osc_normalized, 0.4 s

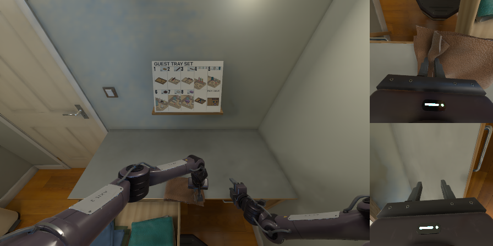R 416 -274 899, 77 5 -64, -64 -1 -77, 48. L 412 -75 833, 0 -1 -100, 7 100 -1, 14. Base. Head 0 43. Camera 138 -3 1653, 73 0 -68, 0 -100 0

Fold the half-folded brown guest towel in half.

[0.000, 0.000, 0.000, 0.000, 0.000, 0.000, 0.12, -0.006, -0.014, -0.005, -0.008, 0.002, -0.002, 0.28, 0.000, 0.000, 0.000, 0.000, 0.000]
